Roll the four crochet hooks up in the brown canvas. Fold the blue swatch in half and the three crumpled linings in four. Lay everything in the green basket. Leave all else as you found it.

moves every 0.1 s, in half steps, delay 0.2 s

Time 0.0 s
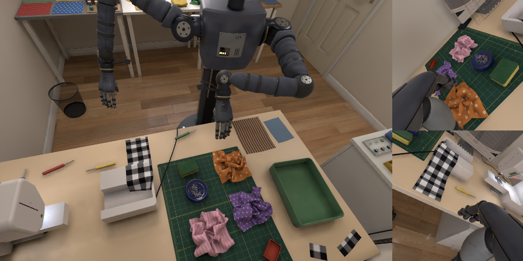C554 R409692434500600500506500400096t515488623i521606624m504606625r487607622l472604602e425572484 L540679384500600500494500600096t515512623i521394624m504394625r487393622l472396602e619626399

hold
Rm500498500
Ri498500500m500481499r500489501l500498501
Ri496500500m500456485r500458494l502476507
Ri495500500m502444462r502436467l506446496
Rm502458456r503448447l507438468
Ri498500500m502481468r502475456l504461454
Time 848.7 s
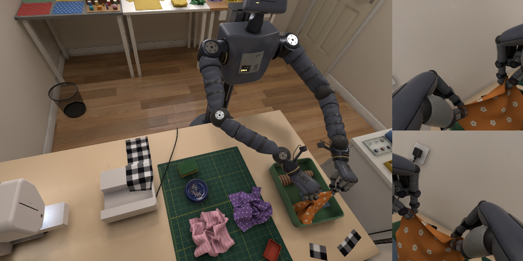C554 R641698310547579460534443425000t511537625i517550625m506545562r490543556l478542551e543671391 L667698317479579442494558581000t517462625i517450625m506455563r490457556l478458551e690670443

R496520513508500503500 L494520514508500503500
R494522514507500501500 L494522514507500501500
R494520514505500502500 L497522515507500501500
R495520516508500503500 L497522515508500503500
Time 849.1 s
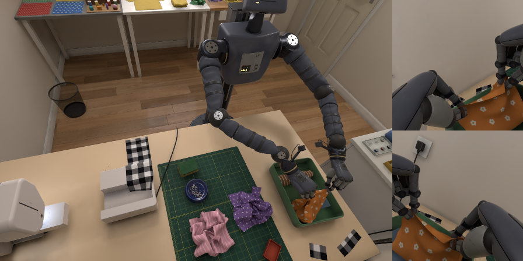C554 R640703313546582465534447422000t511537625i517550625m506545562r490543556l478542551e541672392 L666703320477582447492553585000t517462625i517450625m506455563r490457556l478458551e691671444

R497522515508500503500 L497520515508500503500
R497522515508500503500 L495522516508500503500e508498507
R495522516508500503500 L495522516508500503500
R495520516508500503500 L495520516508500503500
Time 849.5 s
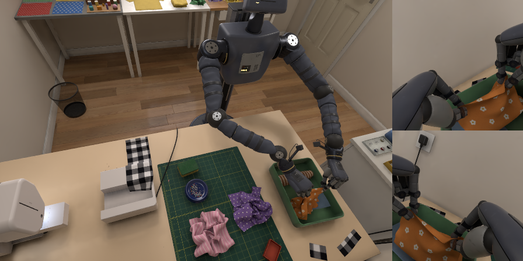C554 R639708317544584470535453419000t511537625i517550625m506545562r490543556l478542551e540674392 L665708324476584452491548587000t517462625i517450625m506455563r490457556l478458551e692672446

R495520516508500503500 L495520516508500503500
R495518516508500503500 L498518517507500501500
R495518516507500501500e492498497 L498518517507500501500
R497516515505498502500e492498497 L495516516507500501500
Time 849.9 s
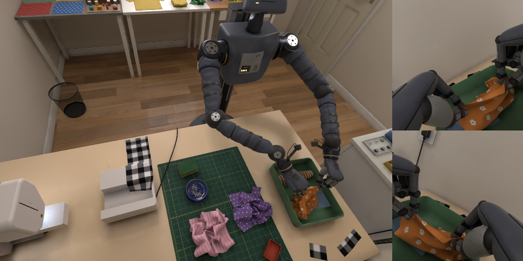C554 R638712321543587475536458417000t511537625i517550625m506545562r490543556l478542551e538675392 L664712327475587457491543590000t517462625i517450625m506455563r490457556l478458551e693673447

R497514515505498502500e494502501 L495514516505500502500
R494514514505500502500e494504501 L497512515505500502500
R494512514505500502500 L496512513505500502500
R496512513505500502500 L496512513505500502500
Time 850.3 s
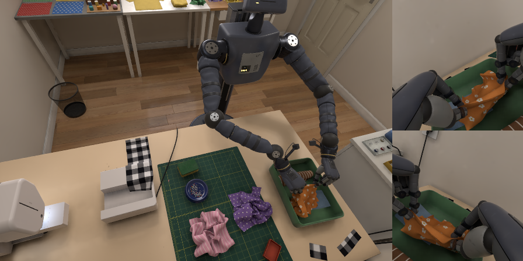C554 R637715324542588478537462415000t511537625i517550625m506545562r490543556l478542551e537675392 L663715331474588460490539592000t517462625i517450625m506455563r490457556l478458551e694674449

R498510513505500502500 L498510513505500502500
R498510513505500502500 L498508510505500502500
R497508511 L498508510
hold
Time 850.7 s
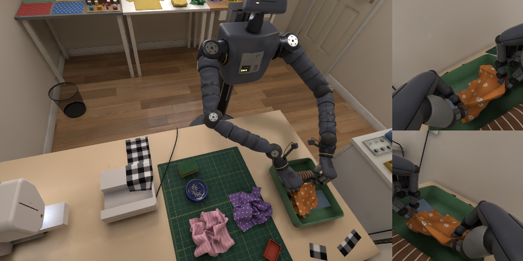C554 R637718327541589482537466414000t511537625i517550625m506545562r490543556l478542551e536676393 L662718333473589464490535593000t517462625i517450625m506455563r490457556l478458551e694674450

hold
L500498500
hold
hold
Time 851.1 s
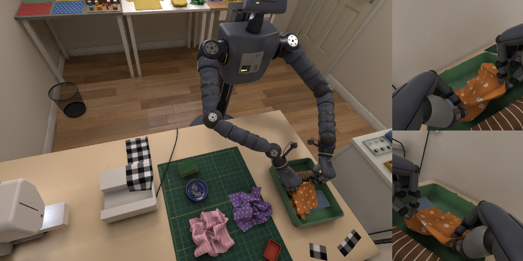C554 R637719328541589482537466414000t511537625i517550625m506545562r490543556l478542551e535676393 L662718334473589464490534593000t517462625i517450625m506455563r490457556l478458551e695675451

R499500503503500501500 L499500503503500501500
R498498505505500502500 L497500504505500502500
R499498507507500501500 L497498506507500501500
R497498508510500502500 L498498510510500502500
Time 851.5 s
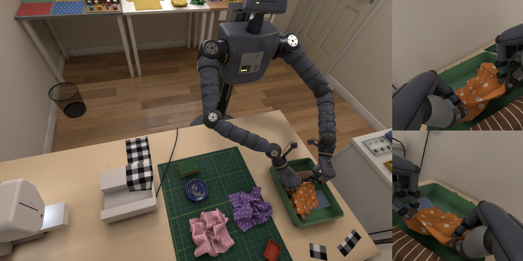C554 R636718328541590484537468413000t511537625i517550625m506545562r490543556l478542551e535676392 L662718335472590466490533594000t517462625i517450625m506455563r490457556l478458551e695674451

R495498512513500502500 L498498513513500502500
R496498513513500504500 L496498513513502504500
R498498513513500504500 L496498513513502504500
R498496510511500503500 L497498511511500503500
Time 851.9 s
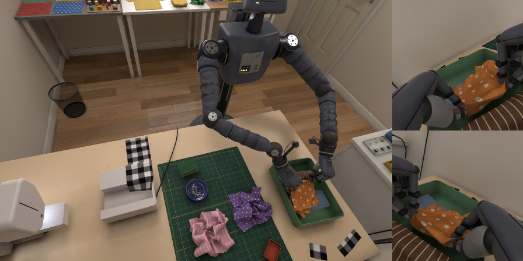C554 R636718331539592492537476410000t511537625i517550625m506545562r490543556l478542551e535674391 L661718337471592473490524596000t517462625i517450625m506455563r490457556l478458551e696672450

R497498508508500503500 L497498508508500503500
R498498505505500502500 L498498505507500501500
R499498503
hold
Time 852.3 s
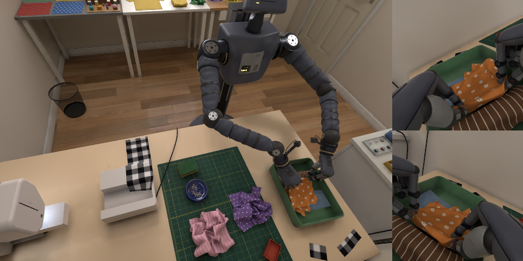C554 R635718333537593497538482409000t511537625i517550625m506545562r490543556l478542551e535672391 L661718339469593480489518598000t517462625i517450625m506455563r490457556l478458551e696671450

hold
hold
hold
hold
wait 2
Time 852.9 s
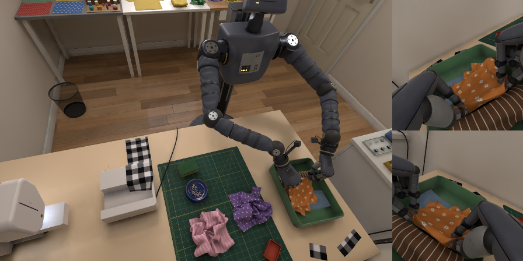C554 R635718333537593498538483409000t511537625i517550625m506545562r490543556l478542551e535672391 L661718339469593480489517598000t517462625i517449625m506455563r490457556l478458551e696670450

hold
R500494496 L503494496498500501500
R502488490497500499500 L504488491496500500500
R504482487495500498500 L504482487495500498500
R505480484493500499500 L503480485495500498500
R504476482493500499500 L504476482495500498500
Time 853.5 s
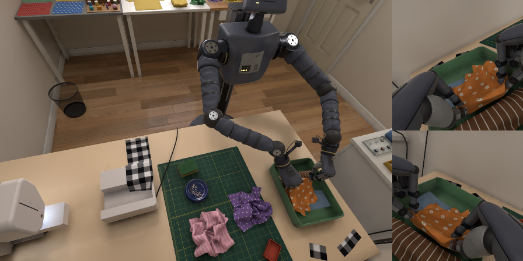C554 R636716331538593496538481409000t511537625i517550625m506545562r490543556l478542551e535672390 L661716338469593478489520597000t517462625i517450625m506455563r490457556l478458551e696670449

R503476480492500497500 L505474479493500499500
R505472479492500497500 L505472479492500497500
R507470478492500497500 L505470479492500497500
R506468477489500497500 L508468476489500497500
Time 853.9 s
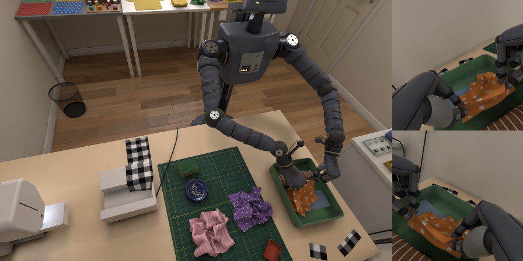C554 R637711327539592491538475411000t511537625i517550625m506545562r490543556l478542551e537670390 L662710333470592473490525596000t517462625i517450625m506455563r490457556l478458551e695669447

R507468474489500497500 L507468474489500497500
R508466476489500497500e508480494 L506466477489498497500
R505464479489500497500 L507464478489498497500
R502464486490500498500 L504464487490500498500
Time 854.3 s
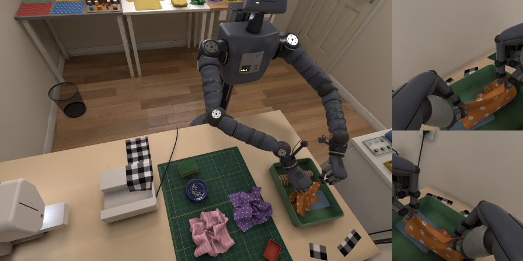C554 R638704322541590485537469413000t511537625i517550625m506545562r490543556l478542551e538668389 L664704328472590467490531595000t517462625i517450625m506455563r490457556l478458551e694667445

R501464493492500497500 L501464493490500498500
R501464497492500497500 L502466499492500497500e511486503
R500468500 L500468500495500498500
R501470502497500499500 L498468501496500500500
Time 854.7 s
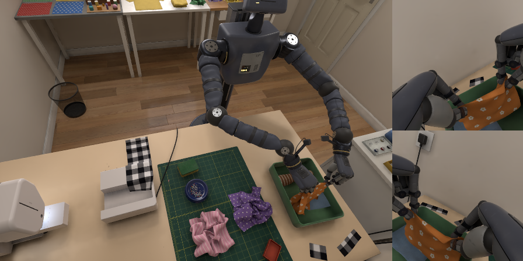C554 R639696319542588478536461415000t511537625i517550625m506545562r490543556l478542551e538664388 L664696325474588460490539592000t517462625i517450625m506455563r490457556l478458551e695665445

R498472501495500498500 L501472502497500499500
R498476501 L501476502497500499500
R500480500497500499500 L498480501497500499500
R500488500 L500488500
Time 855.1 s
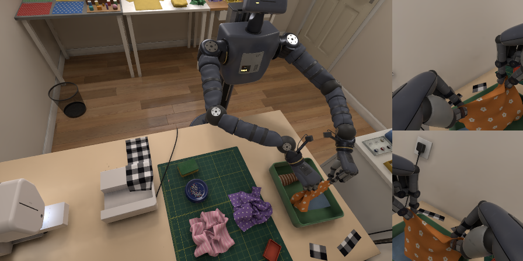C554 R639690319543587475536459416000t511537625i517550625m506545562r490543556l478542551e537663387 L664690325475587458491541591000t517462625i517450625m506455563r490457556l478458551e696663445

hold
hold
hold
hold
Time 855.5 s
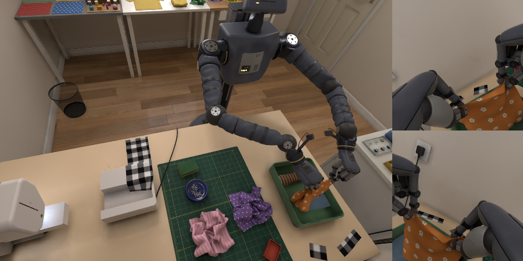C554 R639688319543587475536458417000t511537625i517550625m506545562r490543556l478542551e537662387 L664688325475587457491542590000t517462625i517450625m506455563r490457556l478458551e696662445

R500494500 L498496501
R500484500e499480498 L498484501e501484502
R500468500e499464498 L500468500e501468502
R498454501e499456498 L501452502e500458500
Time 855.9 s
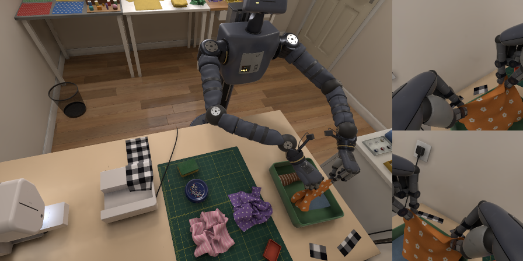C554 R639687319543587475536458417000t511537625i517550625m506545562r490543556l478542551e537661387 L664687325475587457491542590000t517462625i517450625m506455563r490457556l478458551e696661445

R499448503e500456500 L499448503e500456500
R498450501e500454500 L498450501e500454500
R500454500e500454500 L500452500e500454500
R500456500e500454500 L500456500e500454500
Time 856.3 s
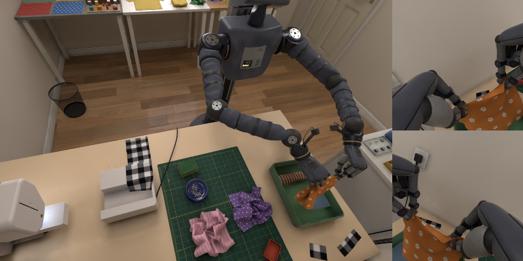C554 R639676319543587475536458417000t511537625i517550625m506545562r490543556l478542551e537651387 L664676326475587457491542590000t517462625i517450625m506455563r490457556l478458551e696652445

R500456500e500456500 L500456500e500454500
R498456501e500456500 L500458500e500456500
R498460501e500458500 L500460500e500458500
R500472500e501466502 L500472500e498466501
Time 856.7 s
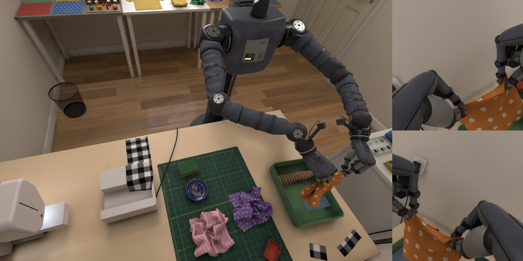C554 R639667319543587475536458417000t511537625i517550625m506545562r490543556l478542551e537641387 L664667325475587457491542590000t517462625i517450625m506455563r490457556l478458551e696642445

Le498484501
hold
hold
hold
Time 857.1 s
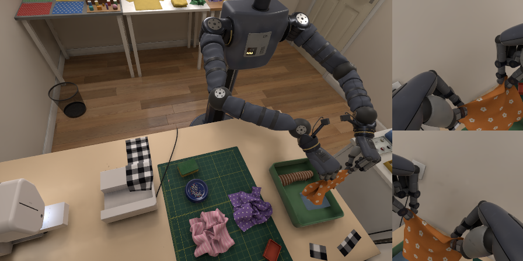C554 R639664319543587475536458417000t511537625i517550625m506545562r490543556l478542551e537637387 L664663326475587457491542590000t517462625i517450625m506455563r490457556l478458551e696638445

hold
hold
hold
R496498509 L496498509
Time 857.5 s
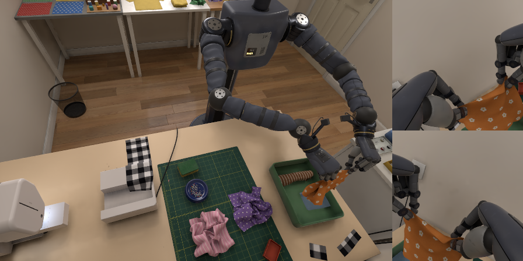C554 R639663319543587475536458417000t511537625i517550625m506545562r490543556l478542551e537637387 L664663325475587457491542590000t517462625i517450625m506455563r490457556l478458551e696637445

R494498519503500501500 L494498519503500501500
R491500525505500502500 L491500525
R490500528 L490500528504500500500
R489500531505500502500 L491502530505500502500
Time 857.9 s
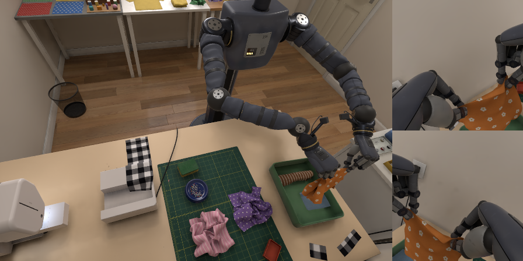C554 R638663322543587477536460416000t511537625i517550625m506545562r490543556l478542551e534637387 L663663329474587458491541591000t517462625i517450625m506455563r490457556l478458551e698638447

R490500532505500502500 L489500531505500502500
R490500532505500502500 L489502535505500502500
R489502535505500502500 L487500536505502502500
R488500538505500502500e479498499 L488500538505502502500
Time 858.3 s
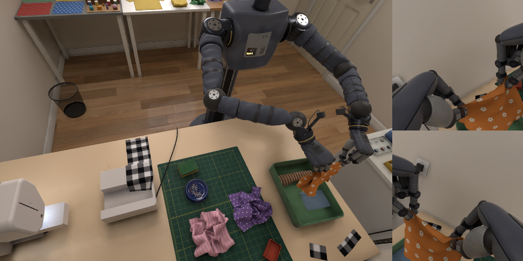C554 R636664329542588479536463414000t511537625i517550625m506545562r490543556l478542551e530639387 L661664336474589462490537592000t517462625i517450625m506455563r490457556l478458551e700639451

R487502540507500501500 L488502538507500501500
R486502539508500503500 L487502540508500503500
R487504540508498503500 L485502541508500503500
R488502542508498503500 L488504542507500501500e516494523
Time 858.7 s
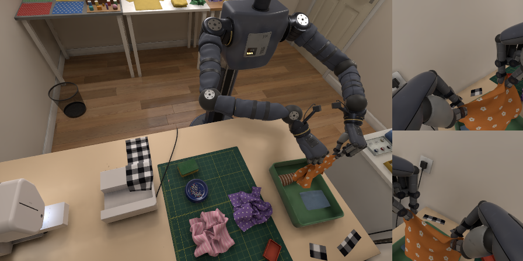C554 R633664337541590484536467413000t511537625i517550625m506545562r490543556l478542551e526639387 L658664344473590466490533594000t517462625i517450625m506455563r490457556l478458551e703639456

R486504543508500503500 L488504542507500501500e516492523
R489504544508500503500 L488504542508500503500
R489506544508500503500 L487506545508500503500
R487508545508500503500 L487510545508500503500
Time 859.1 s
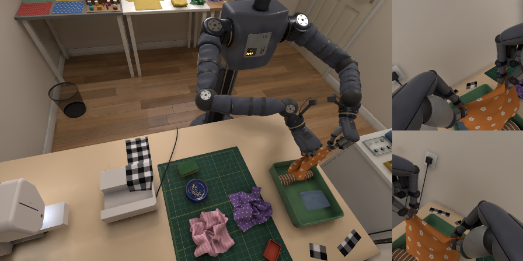C554 R631665345540591488537472411000t511537625i517550625m506545562r490543556l478542551e523641388 L656665352472591470489529595000t517462625i517450625m506455563r490457556l478458551e706638460

R487510545508500503500 L486510543508502503500
R488512542508500503500e488502502 L488512542508502503500
R488514542508500503500 L488512542508500503500
R489514540508500503500 L490514541508500503500
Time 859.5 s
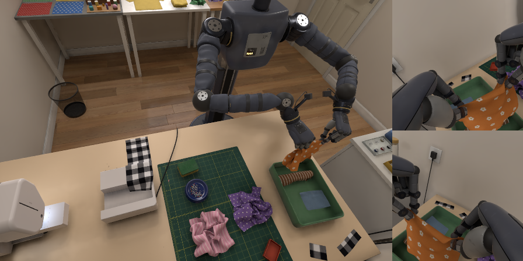C554 R628667356538592494537479410000t511537625i517550625m506545562r490543556l478542551e520642389 L653667363470592476489522597000t517462625i517450625m506455563r490457556l478458551e709638466

R489516540508498503500 L489516540508500503500
R490516537508498503500 L490518537508500503500
R491518534506500503500 L491518534508500503500
R492520533505500502500 L492518531507500501500
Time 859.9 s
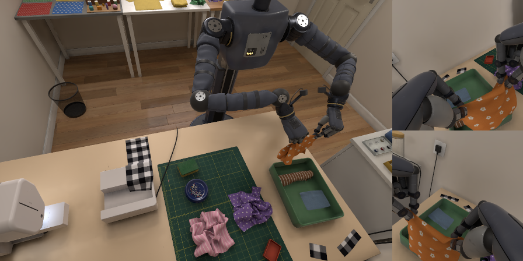C554 R626671365537593500538485409000t511537625i517550625m506545562r490543556l478542551e518645390 L651671372468593481489517598000t517462625i517450625m506455563r490457556l478458551e711639471

R492522531505500502500 L492520531505500502500
R491524527505500502500 L492522529505502502500
R492524524 L493526526
R494524523503500501500e494508505 L493526522504500500500
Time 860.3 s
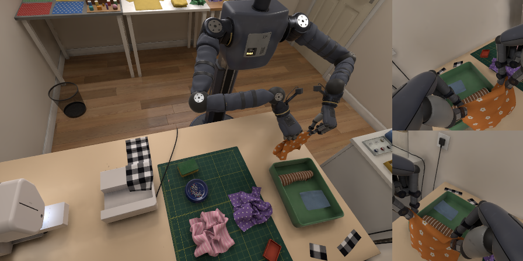C554 R624675372536593503538488408000t511537625i517550625m506545562r490543556l478542551e517648392 L649675379467593485489512599000t517462625i517450625m506455563r490457556l478458551e712640474

R495524521504500500500 L494524519
R496522518 L496522518503500501500
R495520516503500501500 L495520516503500501500
R497512508 L497512511503500501500
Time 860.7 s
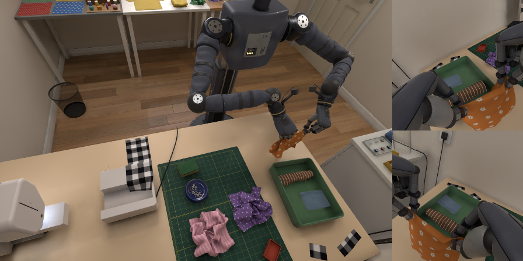C554 R623681376536593505538491408000t511537625i517550625m506545562r490543556l478542551e515650393 L648680383467594487489510599000t517462625i517450625m506455563r490457556l478458551e712641477

R499504503 L499504503
hold
hold
hold
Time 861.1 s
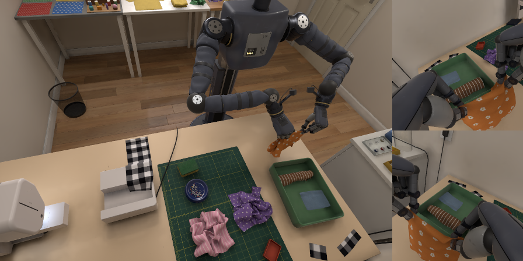C554 R622682378535593506538491408000t511537625i517550625m506545562r490543556l478542551e515651394 L648682384467594488489509599000t517462625i517450625m506455563r490457556l478458551e712641478

hold
hold
hold
hold
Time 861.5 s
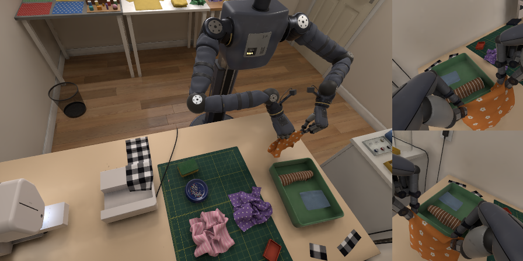C554 R622682378535593506538491408000t511537625i517550625m506545562r490543556l478542551e515651394 L648682384467594488489509599000t517462625i517450625m506455563r490457556l478458551e712641478

hold
hold
hold
hold
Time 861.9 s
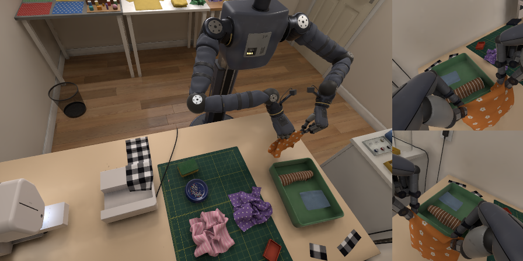C554 R622682378535593506538491408000t511537625i517550625m506545562r490543556l478542551e515651394 L648682384467594488489509599000t517462625i517450625m506455563r490457556l478458551e712641478

hold
hold
hold
hold
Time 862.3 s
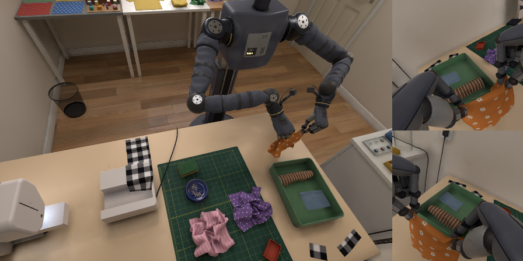C554 R622682378535593506538491408000t511537625i517550625m506545562r490543556l478542551e515651394 L648682384467594488489509599000t517462625i517450625m506455563r490457556l478458551e712641478

hold
hold
R500506500 L501506502
R500512500 L501514502
R499518503 L501518502
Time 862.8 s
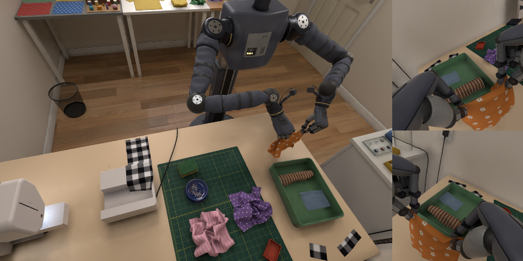C554 R622683378535593506538491408000t511537625i517550625m506545562r490543556l478542551e515651394 L648682384467594488489509599000t517462625i517450625m506455563r490457556l478458551e712642478

R497520504 L499520503
R497522504 L499520503e501502502
R498522505 L500522504e499504503
R499524507 L501522506e498504505
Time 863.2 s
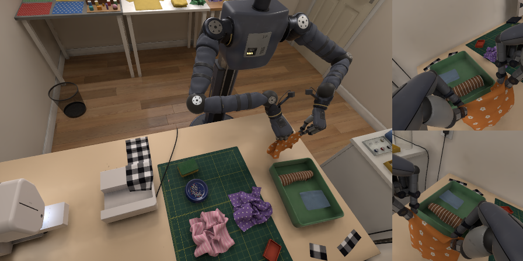C554 R622687378535593506538491408000t511537625i517550625m506545562r490543556l478542551e515653395 L648687385467594488489509599000t517462625i517450625m506455563r490457556l478458551e712643478

R497526508 L499524507
R497526508 L498526510
R496526509 L497528511
R497528511 L497528511
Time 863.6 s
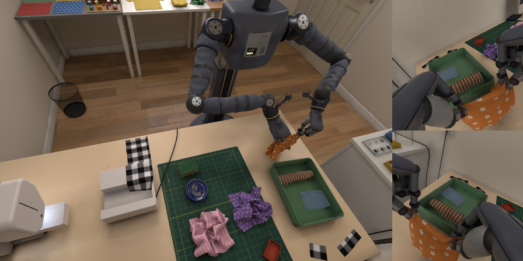C554 R622692380535593506538491408000t511537625i517550625m506545562r490543556l478542551e514656397 L648692386467594488489509599000t517462625i517450625m506455563r490457556l478458551e711644480

R496530513 L498528513
R495530516e495512507 L495528516
R492528520e493510508 L495530521
R492528524 L494530523
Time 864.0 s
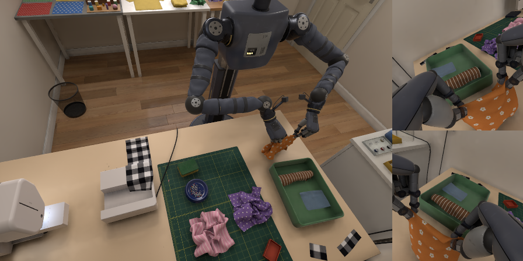C554 R621699383535593506538491408000t511537625i517550625m506545562r490543556l478542551e513659399 L647698389467594488489509599000t517462625i517450625m506455563r490457556l478458551e711647482

R493530526 L493530526
R493530526 L493530526
R493530526 L493530526
R492530524 L493530526
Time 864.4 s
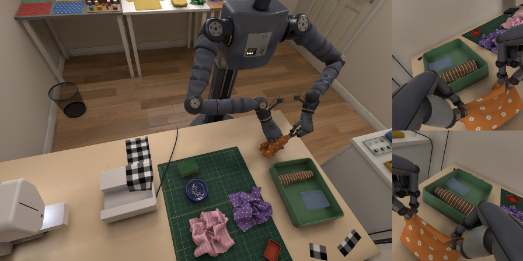C554 R620705388535593506538491408000t511537625i517550625m506545562r490543556l478542551e512663402 L646705394467594488489509599000t517462625i517450625m506455563r490457556l478458551e710649486

R492530524 L493528526
R492528524 L494528523
R493528526503500501500 L494528523503500501500
R493528526e496510509 L493528526
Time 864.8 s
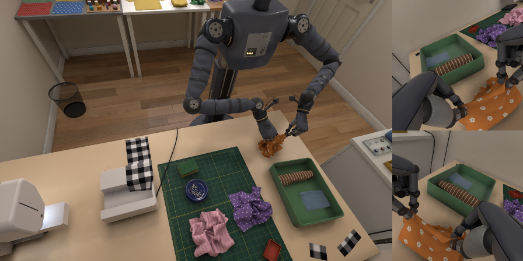C554 R619711392535593506538491408000t511537625i517550625m506545562r490543556l478542551e511666405 L644710399467594488489509599000t517462625i517450625m506455563r490457556l478458551e710651489

R492526524 L493526526
R492524524 L492524524
R492524524 L494522523
R492522524503500501500 L494522523503500501500
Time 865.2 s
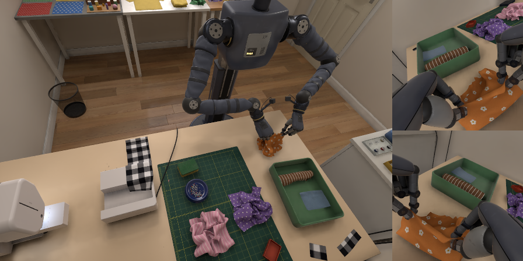C554 R617717399535594507538492408000t511537625i517550625m506545562r490543556l478542551e510670409 L643717405466594489489508599000t517462625i517450625m506455563r490457556l478458551e708654493

R491520523 L494520523
R493518522503500501500 L494518523503500501500e499500507
R493518522 L494516523503500501500
R495516521503500501500 L495516521
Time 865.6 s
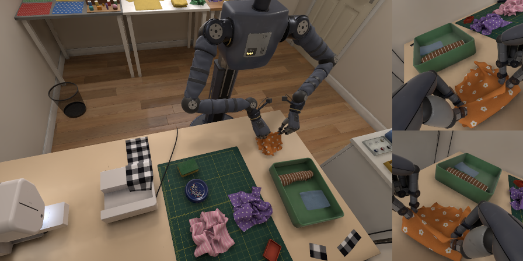C554 R616721404534594508538494408000t511537625i517550625m506545562r490543556l478542551e509672412 L641721410466593490489506599000t517462625i517450625m506455563r490457556l478458551e708655496

R494514519 L495516521503500501500
R494512519 L496512518
R496512518503500501500 L495512516
R497510515 L497510515502500499500
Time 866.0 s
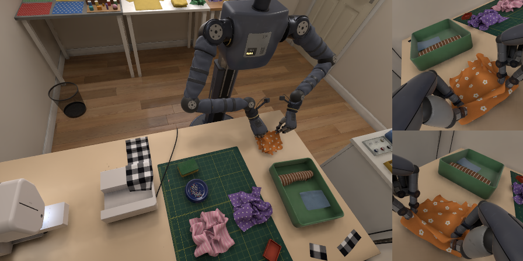C554 R614724408534594509538495408000t511537625i517550625m506545562r490543556l478542551e508674414 L640724414465593492489505599000t517462625i517449625m506455563r490457556l478458551e708655498

R496508513e498500501 L498508513
L497506508
R498502501 L499502503
hold
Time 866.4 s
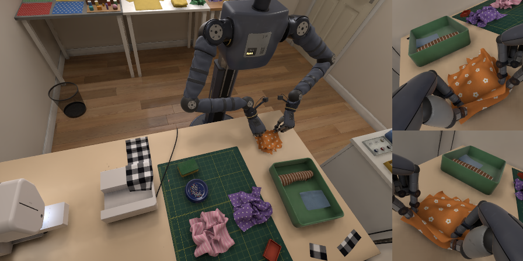C554 R614726411534594510538496408000t511537625i517550625m506545562r490543556l478542551e508675415 L640726417466594492489504599000t517462625i517449625m506455563r490457556l478458551e707656500

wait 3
Rt505508497i501495498m500500503r500499502l500499501 Lt500484493i503515493m500500502r500501502l500501501
Rt504496499i499509500m500499506r500499504l500499503 Lt499501498i500495499m500501506r500501503l500501503
Rt504488499i498521501m500497509r500497507l501498507 Lt498514500i498482500m500503509r500502508l501502507
Rt503486499i497524500m500499508r500498508l501498506 Lt498516500i499480500m500501507r500502507
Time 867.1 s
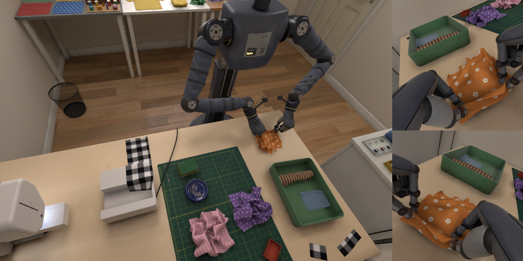C554 R614726411534594510538497408000t512536625i517551626m506544565r490542558l478541552e508675415 L640726417466594492489504599000t517462624i517448625m506456565r490458558l478459552e707656500

Rt501489500i499515499m500500506 Lt498515500m500500503
Rt500495500i500504499r500500502l500499502 Lt500506500i500494500m500500502r500501503l500500502
Ri500499500r500500501l500500502 Lt500501500m500500502l500500502
Rr500500501
